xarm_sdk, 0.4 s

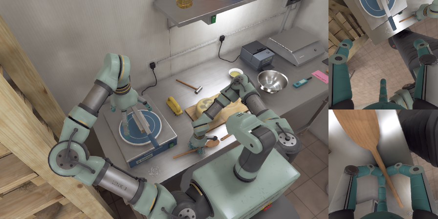R 387 -110 3, 0 0 -100, -50 87 0, 6, tips 0 -10 129, 12 8 131, -8 0 128. L 407 217 508, 0 0 -100, 0 -100 0, 142, tips 0 82 147, 71 -41 147, -71 -41 147. Camera -120 320 1160, 58 -27 -77, -48 -87 -5
right.set_servo_cartesian([386.8, -110.2, 3.0, 180.0, 0.3, -150.1])
right.set_gripper_position(34)
right.move_thumb(0.0, -9.8, 129.3)
right.move_index(12.3, 8.4, 131.2)
right.move_middle(-7.7, 0.2, 128.5)
left.set_servo_cartesian([406.5, 217.0, 507.7, 179.9, 0.1, 0.0])
left.set_gripper_position(850)
left.move_thumb(0.0, 82.0, 146.6)
left.move_index(71.1, -41.1, 146.5)
left.move_middle(-71.1, -41.0, 146.5)

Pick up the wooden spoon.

right.set_servo_cartesian([403.2, -88.8, 60.9, 183.2, 4.8, -143.4])
right.set_gripper_position(0)
right.move_thumb(0.0, -1.0, 123.2)
right.move_index(-6.6, -5.7, 113.7)
right.move_middle(8.3, 0.1, 118.4)
left.set_servo_cartesian([406.0, 216.8, 508.0, 179.9, 0.1, 0.0])
